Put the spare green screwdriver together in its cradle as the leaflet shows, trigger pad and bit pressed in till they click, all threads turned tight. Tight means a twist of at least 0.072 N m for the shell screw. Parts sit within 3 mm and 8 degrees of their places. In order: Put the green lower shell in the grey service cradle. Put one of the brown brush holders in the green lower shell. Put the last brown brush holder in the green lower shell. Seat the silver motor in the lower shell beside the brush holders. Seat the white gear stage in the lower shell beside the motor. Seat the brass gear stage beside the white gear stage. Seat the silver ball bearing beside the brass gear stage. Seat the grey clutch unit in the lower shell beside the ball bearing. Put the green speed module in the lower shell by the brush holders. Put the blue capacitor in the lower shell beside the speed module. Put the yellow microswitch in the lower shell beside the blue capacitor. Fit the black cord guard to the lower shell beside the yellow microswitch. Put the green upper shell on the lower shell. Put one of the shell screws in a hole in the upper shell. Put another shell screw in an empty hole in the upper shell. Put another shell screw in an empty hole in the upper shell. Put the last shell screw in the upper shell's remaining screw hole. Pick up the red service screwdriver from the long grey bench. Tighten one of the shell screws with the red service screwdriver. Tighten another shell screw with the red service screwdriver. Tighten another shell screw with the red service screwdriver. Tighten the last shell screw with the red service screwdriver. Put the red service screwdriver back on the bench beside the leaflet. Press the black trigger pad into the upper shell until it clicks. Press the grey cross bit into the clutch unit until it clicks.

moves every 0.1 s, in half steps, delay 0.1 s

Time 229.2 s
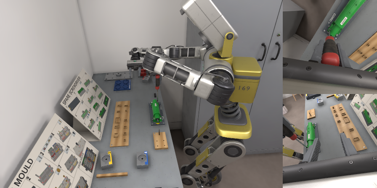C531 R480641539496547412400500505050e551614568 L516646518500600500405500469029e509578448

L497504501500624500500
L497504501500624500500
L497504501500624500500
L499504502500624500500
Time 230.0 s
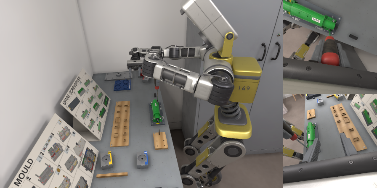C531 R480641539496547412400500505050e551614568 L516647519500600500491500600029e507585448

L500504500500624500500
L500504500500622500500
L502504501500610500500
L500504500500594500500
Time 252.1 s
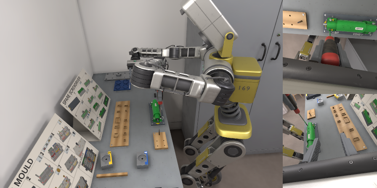C531 R480641539496547412400500505050e551614568 L518646475500600500522500598029e497576408

L500504500500624500500
L500504500500622500500e496514498
L500504500500610500500
L500504500500570500500
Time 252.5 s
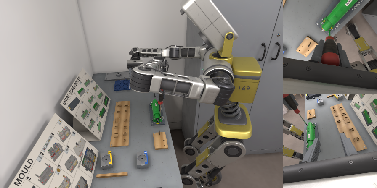C531 R480641539496547412400500505050e551614568 L518646475500600500590500544029e497579407

hold
L500504500500506500500
hold
hold
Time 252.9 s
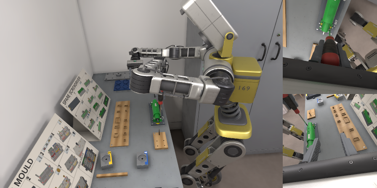C531 R480641539496547412400500505050e551614568 L518646475500600499599500514029e496580407

L501496498
L499488497502494501500
L498488499500462500500
L500494500500426500500e504482500
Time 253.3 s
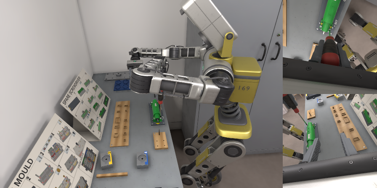C531 R480641539496547412400500505050e551614568 L518645475500600500598500519029e496580407

L499498502500400500500
L500498500500386500500
L498498499500380500500e504482500
L498500499500378500500
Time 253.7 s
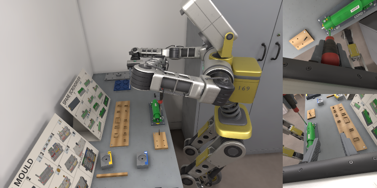C531 R480641539496547412400500505050e551614568 L518644475500600500559500581029e497576407

L499500502500378500500
L500500500500380500500e506478501
L498500499502380501500
L499500497500378500500
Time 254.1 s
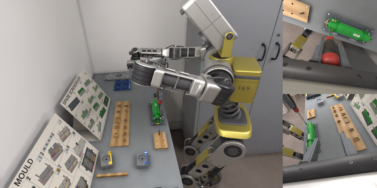C531 R480641539496547412400500505050e551614568 L517644475500600500474500597029e498572408

L501500498500378500500e509476504
L500500500500378500500
L500498500500378500500
L501498498500378500500e513472506
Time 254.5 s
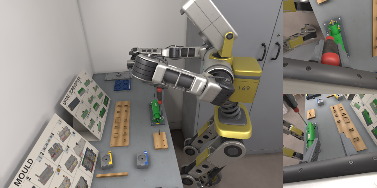C531 R480641539496547412400500505050e551614568 L517645475500600500408500540029e500568408

L501498498499378502500
L503500499500378500500
L500500500500378500500e516470509
L500500500500380500500
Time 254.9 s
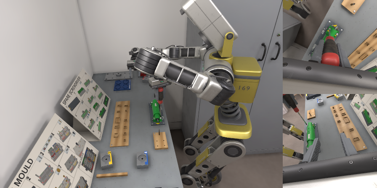C531 R480641539496547412400500505050e551614567 L518645474500600500412500453029e503562409

L502498501500380500500
L503500499500380500500
L500500500500390500500e524466515
L502502501500408500500
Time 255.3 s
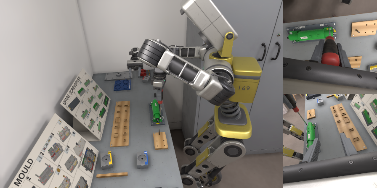C531 R480641539496547412400500505050e551614567 L518645474500600500480500402029e507556412

L500508500500446500500
L500514500500486500500
L498512499500534500500
L500506500500574500500
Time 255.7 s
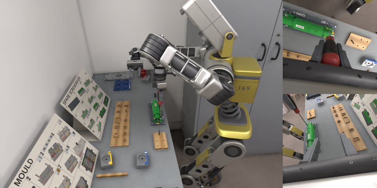C531 R480641539496547412400500505050e551614568 L518646474500600500509500400029e509552414

L498504499500602500500
L498504499500616500500
L498504499500622500500
L498504499500624500500e482530490
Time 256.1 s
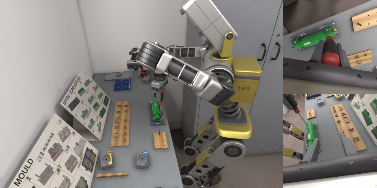C531 R480641539496547412400500505050e551614568 L518646474500600500439500420029e505558412

L498504499500624500500
L497504501500624500500
L497504501500624500500e487528494
L497504501500624500500
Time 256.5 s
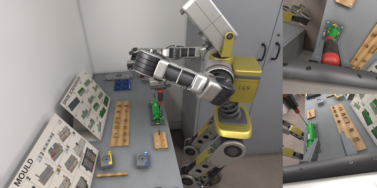C531 R480641539496547412400500505050e551614568 L518646475500600500400500498029e502564410

L498504499500624500500
L498504499500624500500
L499504502500624500500e491522496
L499504502500624500500
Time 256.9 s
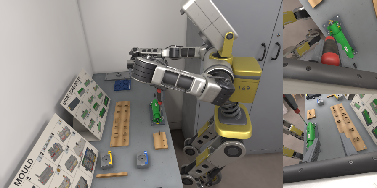C531 R480641539496547412400500505050e551614568 L518646475500600500436500577029e499570408

L499504502500624500500
L500504500501624498500e493520495
L500504500501624498500
L500504500500624500500
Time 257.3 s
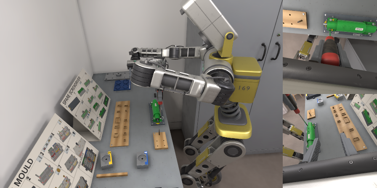C531 R480641539496547412400500505050e551614567 L518646475500600500520500598029e498574408

L500504500500624500500e493520495
L500504500501620498500
L500504500500610500500
L501504498502594501500e498510495
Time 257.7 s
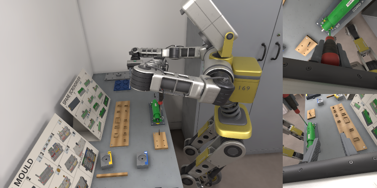C531 R480641539496547412400500505050e551614568 L518646475500600500588500547029e497577408

L500504500500558500500
L500504500500522500500
L500504500500506500500
hold
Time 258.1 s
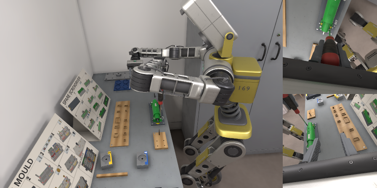C531 R480641539496547412400500505050e551614568 L518646475500600500599500515029e497578408

hold
L500496500
L500488500500494500500
L500488500500464500500
L498494499500428500500
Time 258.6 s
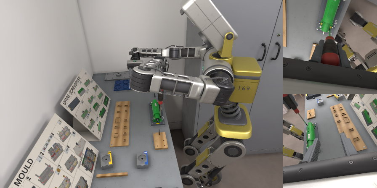C531 R479641539496547412400500505050e551614568 L518645475500600500599500516029e497578407

L498498499500400500500e504482500
L498498499500386500500
L500500500500380500500
L499500502500378500500e505480502
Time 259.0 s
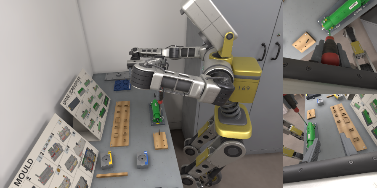C531 R480641539496547412400500505050e551614568 L518645475500600500568500574029e498575407

L500500500500378500500
L500498500500378500500
L500500500500378500500e508478501
L498500499499378502500
